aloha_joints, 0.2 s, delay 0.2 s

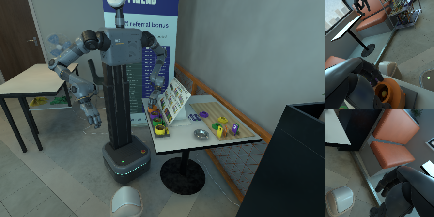R joints -37 47 -3 129 26 -46 18, 374 -369 914, -1 -2 -100, 100 9 -1, 34, tips 17 22 123, 26 72 125, 6 72 124, -13 40 67. L joints -28 60 -43 131 28 -31 -15, 240 156 828, -1 -1 -100, -47 88 0, 49, tips 17 -14 124, 26 -79 125, 6 -79 125, -13 -40 67. Torso joints 791. Base. Camera 1244 -603 1484, -66 58 -48, 64 77 5
[-0.489, 1.043, -0.751, 2.283, 0.481, -0.546, -0.268, 0.51, 0.017, -0.014, 0.124, 0.026, -0.079, 0.125, 0.006, -0.079, 0.125, -0.013, -0.040, 0.067, -0.645, 0.820, -0.044, 2.245, 0.461, -0.810, 0.317, 0.35, 0.017, 0.022, 0.123, 0.026, 0.072, 0.125, 0.006, 0.072, 0.124, -0.013, 0.040, 0.067, 0.791, 0.000, 0.000, 0.000]

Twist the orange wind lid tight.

[-0.548, 1.004, -0.718, 2.281, 0.409, -0.539, -0.228, 0.46, 0.017, -0.012, 0.124, 0.026, -0.076, 0.125, 0.006, -0.070, 0.125, -0.013, -0.040, 0.066, -0.651, 0.819, -0.042, 2.248, 0.458, -0.807, 0.317, 0.36, 0.017, 0.021, 0.123, 0.026, 0.073, 0.125, 0.006, 0.072, 0.124, -0.013, 0.040, 0.067, 0.791, 0.000, 0.000, 0.000]
